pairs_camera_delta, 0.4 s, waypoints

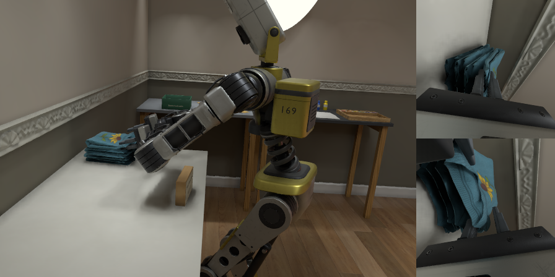R -319 -17 1433, -96 26 4, -26 -93 -27, 32. L -330 26 1333, -93 18 32, -25 -95 -17, 9. Base. Camera 1255, 6 -96 -27

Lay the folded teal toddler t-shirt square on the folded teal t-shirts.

R: position x=-1 y=-9 z=-3 | L: position x=+0 y=+0 z=+0 rotation rx=+0.0 ry=+0.0 rz=+0.1 grip=-4 | base forward=+0 left=+0 turn_left=+0.0
